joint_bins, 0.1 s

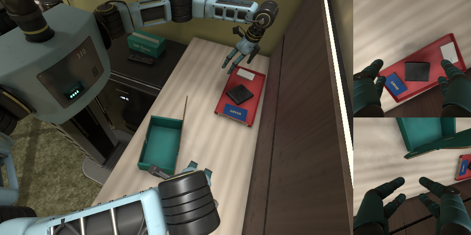R joints 96 34 -80 73 104 -92 -46, 565 -134 1079, 2 31 -95, 5 95 31, 25, tips 19 -21 131, 19 21 131, -19 21 131, -19 -21 131. L joints 97 49 -89 54 -94 105 65, 551 442 1031, -11 7 -99, 50 87 0, 106, tips 19 61 132, 19 -61 131, -19 -61 131, -19 61 131. Torso joints 693. Base. Camera 549 -238 1534, -20 50 -84, 90 42 4

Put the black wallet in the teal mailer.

128 128 128 128 128 128 128 58 128 128 128 128 128 128 128 128 128 128 128 128 128 128 128 128 128 128 128 243 128 128 128 128 128 128 128 128 128 128 128 128 128 130 129 128
